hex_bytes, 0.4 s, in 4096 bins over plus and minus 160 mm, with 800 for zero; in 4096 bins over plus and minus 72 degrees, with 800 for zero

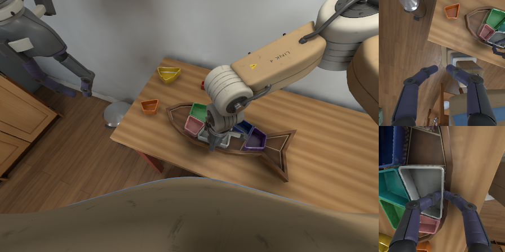R 91 535 209, 4 99 10, -34 11 -93, 1, tips 0 -8 146, 0 9 146. L -235 255 211, 0 100 0, 100 0 0, 16, tips 0 17 146, 0 -16 147. Base. Head 0 63. Camera 1449, 0 89 45, 100 0 0

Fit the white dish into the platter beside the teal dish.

8027FB7F8800800800E698007AF807800839805800800800800800800DF0800800800800800800800800800800800
